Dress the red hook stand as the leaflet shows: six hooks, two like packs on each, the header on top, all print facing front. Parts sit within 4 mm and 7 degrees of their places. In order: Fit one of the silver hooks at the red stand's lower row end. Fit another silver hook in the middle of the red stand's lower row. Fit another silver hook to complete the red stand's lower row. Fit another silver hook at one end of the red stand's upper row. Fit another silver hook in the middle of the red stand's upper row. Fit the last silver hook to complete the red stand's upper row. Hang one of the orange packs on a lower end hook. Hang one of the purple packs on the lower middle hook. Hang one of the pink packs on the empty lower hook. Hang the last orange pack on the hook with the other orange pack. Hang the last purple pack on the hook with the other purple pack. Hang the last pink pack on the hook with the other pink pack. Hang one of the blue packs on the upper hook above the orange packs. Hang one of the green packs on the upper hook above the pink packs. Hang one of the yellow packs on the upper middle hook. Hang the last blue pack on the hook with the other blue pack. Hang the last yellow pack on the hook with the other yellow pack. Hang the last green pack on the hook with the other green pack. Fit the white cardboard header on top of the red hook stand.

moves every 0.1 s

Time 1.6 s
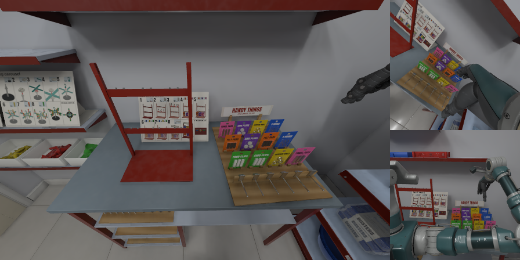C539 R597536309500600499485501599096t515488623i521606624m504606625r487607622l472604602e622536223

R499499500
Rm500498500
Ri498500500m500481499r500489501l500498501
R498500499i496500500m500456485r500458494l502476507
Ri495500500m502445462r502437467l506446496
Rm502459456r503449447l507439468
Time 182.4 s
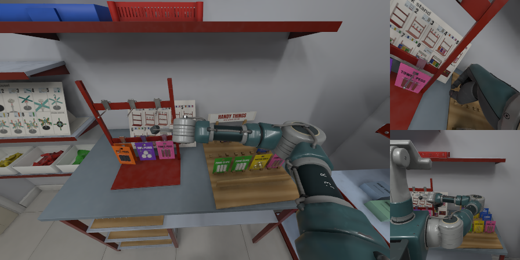C539 R489606362498598520507480598000t515537624i516554626m506544574r490540566l478539559e572564317

R447492476499503501500i499505500
R445494479i499505500
R443496482499502500500i499505500e441499507
R443497485499502500500i499504500e440497503
R442498487499502501500i499504500e442496499
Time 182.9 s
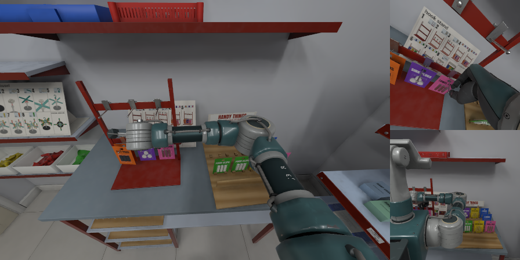C539 R461603352498598518511482598000t515537624i516554626m506544574r490540566l478539559e543564323

R442499489i499504500
R442498492500501501500i499505500e442490491
R442499494i499505500e443487487
R443499498i499505500e445492483
R453503507i499505500e453500482
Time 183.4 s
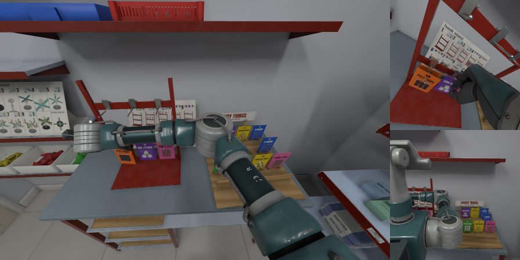C539 R431603349498598518513483598000t515537624i516554626m506544574r490540566l478539559e513559317

R467508516i499505500
R483509520i499505500
R495507517i499505500
R501503510i499505500
R502501503i499505500
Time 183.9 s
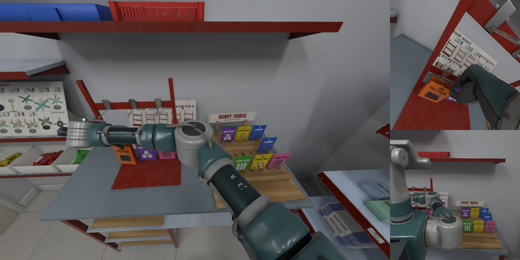C539 R421606356498598517513483598000t515537624i516554626m506544574r490540566l478539559e503561312

R502500500501500500500i499505500
R501500499i499505500
Ri499505500
Ri499504500
Ri499504500
Ri499504500
Ri499505500
Ri499505500
Ri499505500
Ri499505500
R501499499i499505500
R502499499i499505500
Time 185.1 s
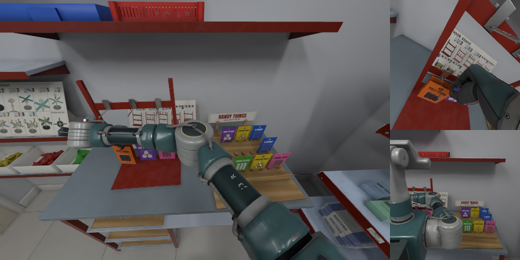C539 R422606357498598518513482598000t515537624i516554626m506544574r490540566l478539559e504561313

Ri499505500
Ri499505500
Ri499505500
Ri499505500
Ri499505500
Ri499505500
Ri499504500
Ri499504500
Ri499504500
Ri499505500
Ri499505500
Ri499505500
Ri499505500
Ri499505500
Ri499505500
Ri499505500
Ri499505500
Ri499505500
Ri499505500
R501503500i499505500
R501507501499499501500i499505500
R501510502i499504500
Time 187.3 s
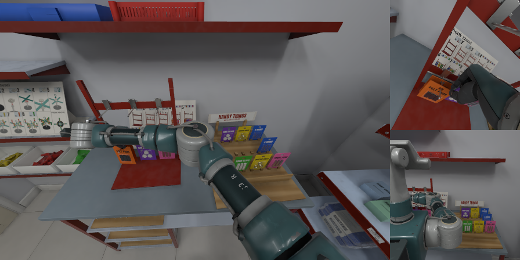C539 R422608357497598517512483598000t515537624i516554626m506544574r490540566l478539559e504562313

R501509501i499504500
R501508499i499504500
R501507498i499505500
R501505499i499505500
Ri499505500
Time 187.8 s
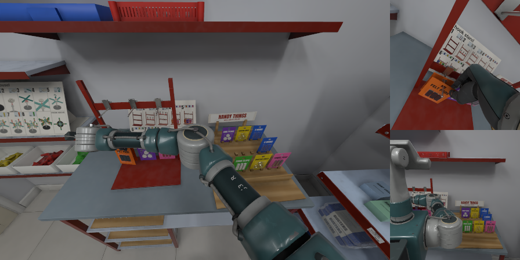C539 R422612357497598517512483598000t515537624i516554626m506544574r490540566l478539559e505565313

Ri499505500
R500500499i499505500
Ri499505500
R500500498500499500500i499505500
Rt500504500i500496499
R501499499t500505500
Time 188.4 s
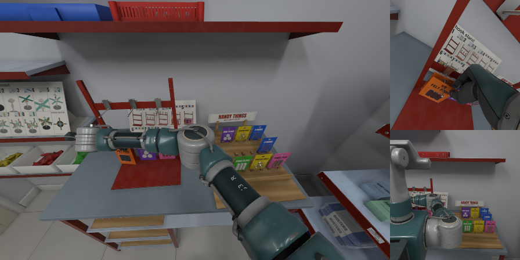C539 R422612357497598517512483598000t515537624i516553626m506544574r490540566l478539559e505565313

hold
Rt501503499i501495499
Rt501506497i502490497m500500497r500500497l501501498
hold
Rt501508498m500500497r500500497l501500497
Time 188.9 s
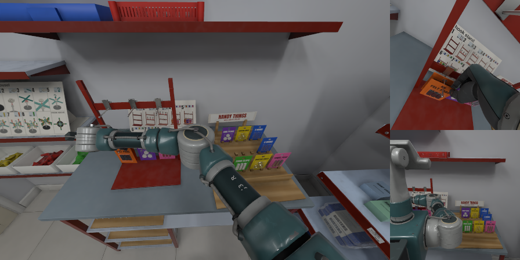C539 R422612357497598517512483598000t515538624i517551625m506544572r490540564l479540558e505565313

Rt501508498m500500497r500500497l500500498
Rm500500497r500500497l500500498
R500498499
Rm500500497r500500497l500501498
R501498499
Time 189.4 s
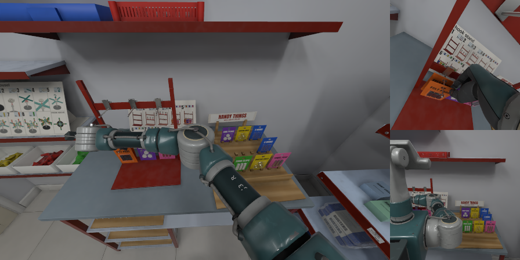C539 R422612357497598517512483598000t515538624i517550625m506544568r490540560l479540555e505565313

Rm500500497r500501498l500501498
hold
hold
Rm500501499r500501499l500500499
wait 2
R500499500499499500500
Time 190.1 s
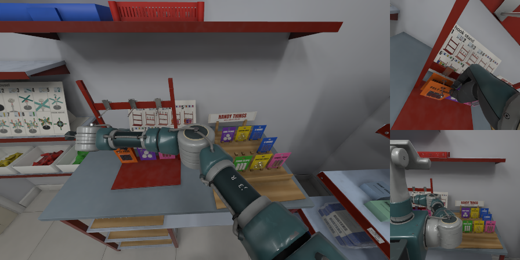C539 R422612358497599517511484598000t515538625i517550625m506545564r490541558l478541552e505565313

R499499501498498501500
R499499502498498501500
R499500502498497501500
hold
hold
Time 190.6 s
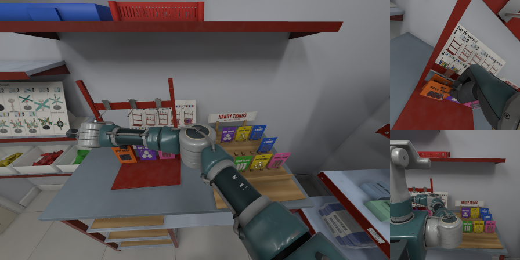C539 R421612359495599514508487599000t515538624i517550625m506545564r490541558l478541552e506565314

Rt502508497i500493497r499501499
hold
hold
hold
hold
Rt501504499i501496499
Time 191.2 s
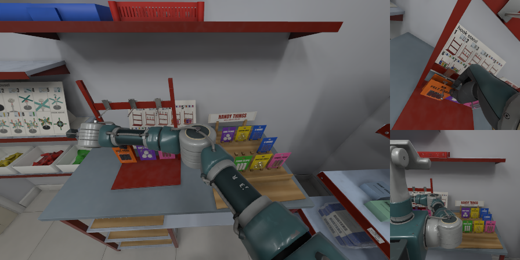C539 R421612359495599514508487599000t515539624i517551625m506545564r489542557l478541552e506565314

R501498499t500500501i500499500
Rt500499500i500501500
R500497499t500498500i500501500
R500495498i499503500
R500492498i499505500
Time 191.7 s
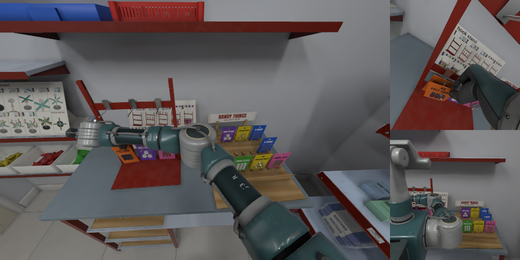C539 R421611359495599514508487599000t514535625i517550625m506545564r489542557l478541552e506564314

R501489499t501500499i499506500
R501488498i499507500
R501489491i499504499m500500502r500499501l500500501
R503491482t500501500i500503500m500501503r501498503
R514492474m500499506r500498507l501498505
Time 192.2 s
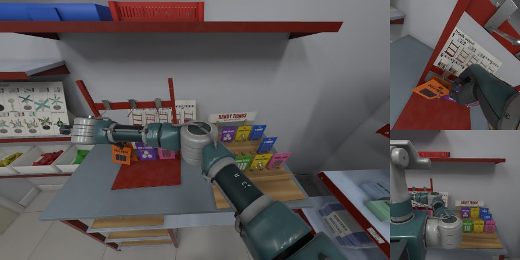C539 R422606355495599514508487599000t515536624i516557625m506545566r490541558l478541553e507562314

R528492471t500501501m500500504
R543494480r500500504l500500503
R552496493499500499500m500500502r500500502l500500503e547500515
R557499503m500500502r500500502e553498514
R557500506500499499500m500500502e555499510
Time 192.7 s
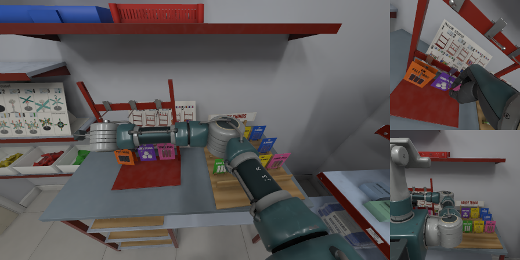C539 R443603348495599514508486599000t515537625i516557625m506544571r490540565l478539559e528562321

R557501507m500500502e555502506
R556499509501499499500e555500502
R555503511501499498500e555502498
R554502513501499498500m500499501e555500495
R552502516501499499500e555500491
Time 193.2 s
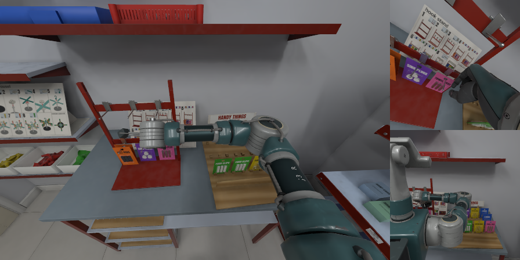C539 R472604354496599516505484599000t515537625i516557625m506544574r490540566l478539559e557563322

R551503518501498499500e551500488
R550501522502498499500
R549503524502498498500
R547502528
R546503529502499499500e535499482
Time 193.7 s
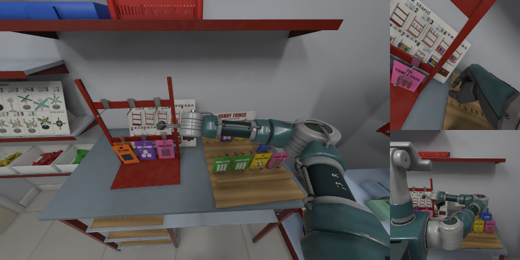C539 R498604367498598518502482598000t515537625i516557625m506543574r490540566l478539559e581562314

R546502530502498499500
R546502529502498499500
R545503530502499499500
R545502531502499499500e522499484
R545502531
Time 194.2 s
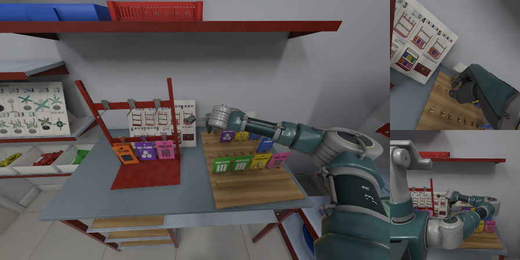C539 R522607383499598521499479598000t515537625i516557625m506543574r490540566l478539559e595562305

R545501530502499500500
R545502530
R545503531
R545504531501500499500e505500495
R544506530e501500499
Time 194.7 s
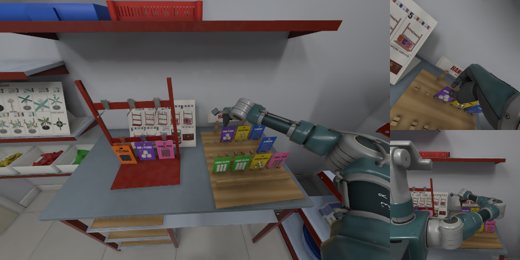C539 R546609400499598522497478598000t515537625i516557625m506543574r490540566l478539559e600563300

R540511527e499503500
R533518522e496506503
R520519513
R507516505
R499510499
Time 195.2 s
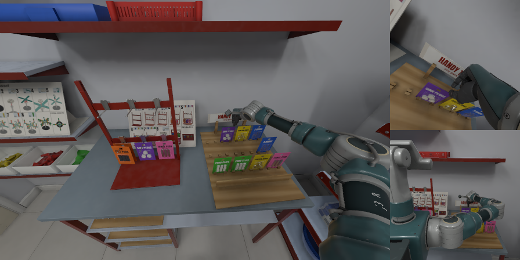C539 R561617410499598522497478598000t515537625i516557625m506543574r490540566l478539559e599565301

hold
hold
hold
hold
hold
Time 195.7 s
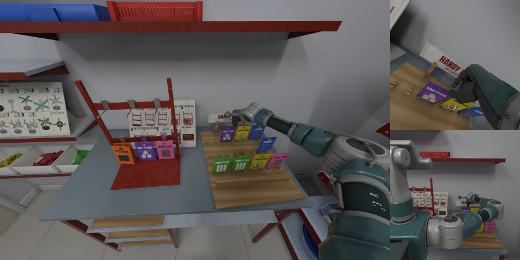C539 R560618410499597522497478597000t515537625i516557625m506543574r490540566l478539559e599566301

hold
hold
hold
R497498498
hold
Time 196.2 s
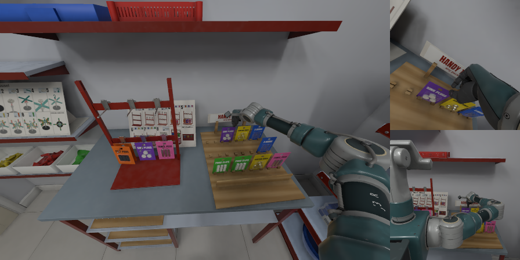C539 R560618410499597522497478597000t515537625i516557625m506543574r490540566l478539559e599566301

hold
hold
hold
R501505499t500498500i500502500
R502511500500500501500
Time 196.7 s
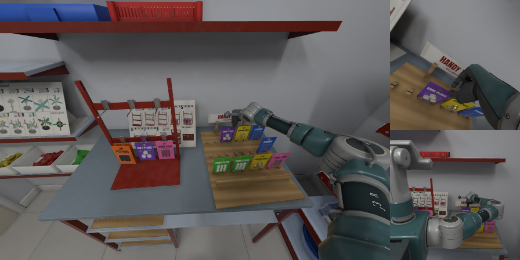C539 R560618410499597523497477597000t515536625i516558625m506543574r490540566l478539559e599566301

R501514500
R500512499
R499507498i499500500
hold
hold
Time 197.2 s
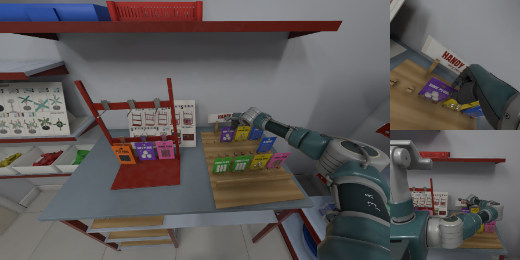C539 R561624411498597522498478597001t515535625i516559625m506543574r490540566l478539559e599568301

hold
Rt500506500i501495500
hold
Rt500506500i501495500
Rt500505500i500495500
R499497499t500504498i500496498
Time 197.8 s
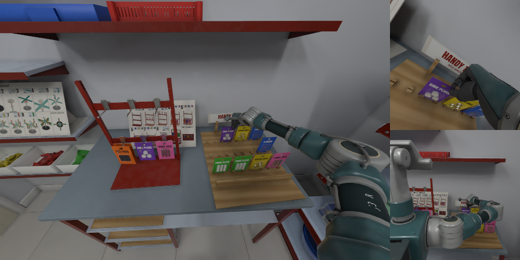C539 R561624411498597522498478597000t515540625i516555626m506543574r490540566l478539559e599568301

R499492499t501508497i501493497m500500497r500500497l501500498
R499487499
R499483498t501509498i501492498m500500497r500500497l501501497
R498482498m500500497r500500497
R498483498t501508498m500500497l500500498
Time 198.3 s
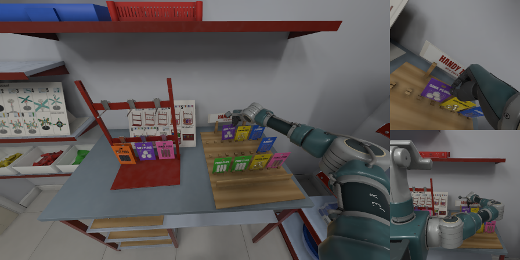C539 R561618411499597522498478597000t515541625i516554626m506543570r490540562l479540556e599566301

R498488498t501508497m500500497r500500497l500500498
hold
Rm500500497r500501498l500501498
hold
hold
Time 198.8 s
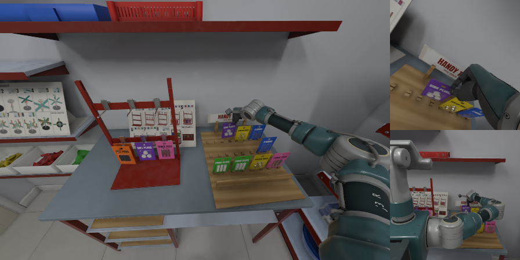C539 R561615410498597522498478597000t515541625i516554626m507544566r490541559l478541553e599565300

R493498494m500501498r500501499l500501499
R485498487
R472497477
R463496469r500501499e503497498
R458495465499500500500
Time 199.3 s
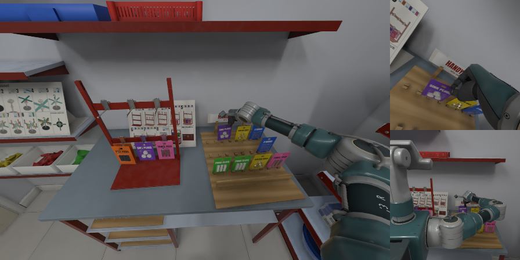C539 R551614402499597523498477597000t515541625i516554626m507545564r490542558l478542552e601565299

R457496464
R456498463499500501500
R456498463499500501500
R456497464498500501500e491499508
R456497464498500501500e489497510
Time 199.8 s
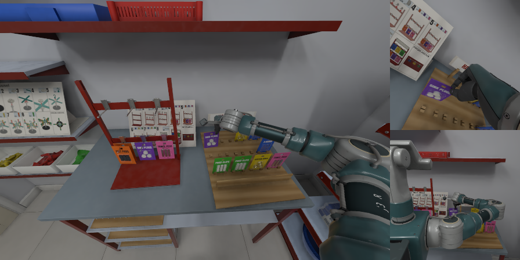C539 R529612384497598521498479598000t515541625i516554626m507545564r490542557l478542552e599565301

R457498463
R457498463498500501500
R457498463498500502500
R457498463498500502500
R457499463e476503516
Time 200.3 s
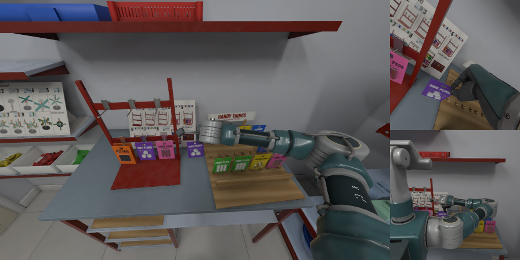C539 R507611365495598519499481598000t515541625i516554626m507545564r490542557l478542552e591567308

R456498464498500501500e471499518
R455498465498500501500
R454498467498500501500
R452497470499500501500
R450497474499500501500e452502516
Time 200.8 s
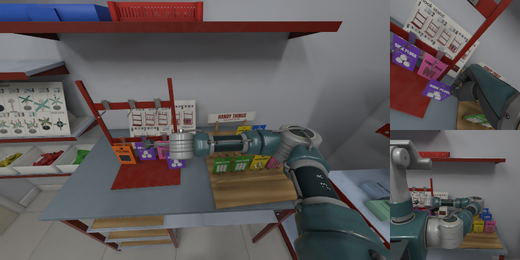C539 R484610348492598517500483599000t515541625i516554626m507545564r490542557l478542552e571568317

R448497479499500501500e448501513
R446497483e445501510
R445498488e446500507
R446500494e448501503
R455500505e459500500
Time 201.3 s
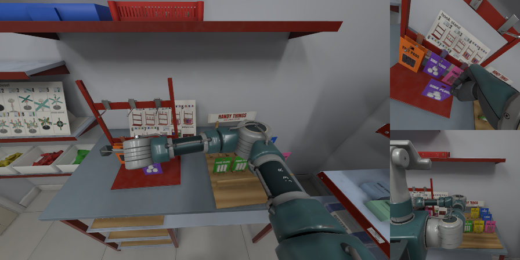C539 R456609340492598515500485599000t515541625i516554626m507545564r490542557l478542552e543568322

R467500514e473498499
R482500518
R493500516
R499500510
R501500503
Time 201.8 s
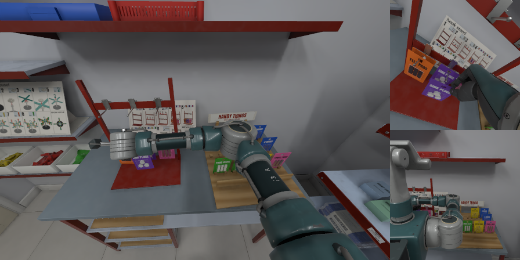C539 R447610348492598515500485599000t515541625i516554626m507545564r490542557l478542552e535567322

hold
hold
hold
hold
hold
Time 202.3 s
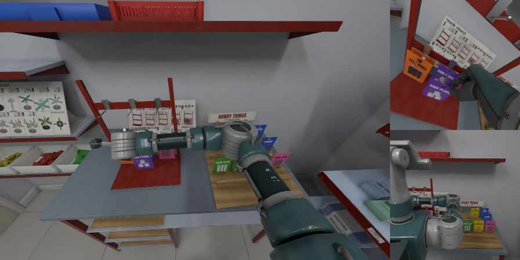C539 R447610348492598516500484599000t515541625i516554626m507545564r490542557l478542552e535568322

hold
hold
R500500499
hold
hold
hold
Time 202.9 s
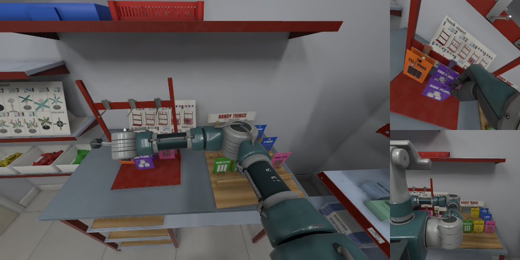C539 R447610348491598516500484599000t515541625i516554626m507545564r490542557l478542552e536568322

R500500504500500501500
R500500509501500502500
R500500512
R499500513
R498501516
